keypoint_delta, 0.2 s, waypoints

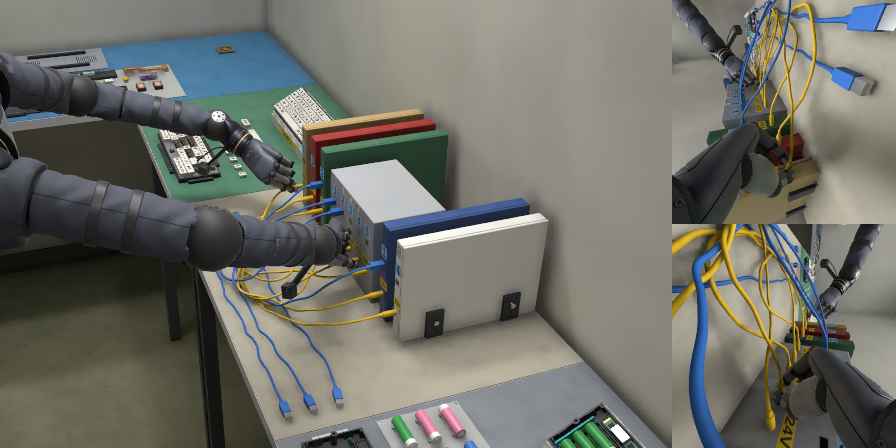R 38 922 1438, 66 64 39, -51 -1 86, 0, tips 17 39 124, 16 57 127, 6 45 63, -10 43 56, -22 42 51. L -93 919 1752, 75 60 28, -34 0 94, 0, tips 15 -37 124, 18 -56 126, 6 -44 69, -10 -40 61, -21 -39 55. Base. Camera 983, 0 50 86, 100 -1 0

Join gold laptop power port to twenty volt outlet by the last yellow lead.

R509500500502500499502500499t494523490i506469485m500500500r500499501l501500501 L506501508501500497502500487t501488496i500513495m500500497r500500498l500500498 B500500500
